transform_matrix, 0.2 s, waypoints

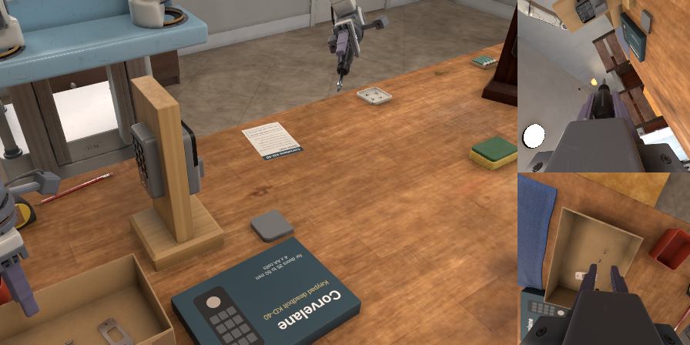R 846 -255 128, 0 0 -100, -97 -26 0, 24. L 644 447 237, 72 -69 1, 25 25 -93, 29. Camera 1365 -194 649, -69 41 -60, 52 86 -1
right matrix: 0.258 -0.966 -0.001 0.846 -0.966 -0.258 0.002 -0.255 -0.002 0.000 -1.000 0.128; gripper: 0.024
left matrix: -0.641 0.255 0.724 0.644 -0.677 0.255 -0.690 0.447 -0.360 -0.933 0.009 0.237; gripper: 0.029

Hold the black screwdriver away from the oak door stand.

right matrix: 0.272 -0.962 -0.001 0.846 -0.962 -0.272 0.003 -0.255 -0.003 0.000 -1.000 0.170
left matrix: -0.641 0.255 0.724 0.643 -0.678 0.255 -0.690 0.448 -0.360 -0.933 0.010 0.237; gripper: 0.020
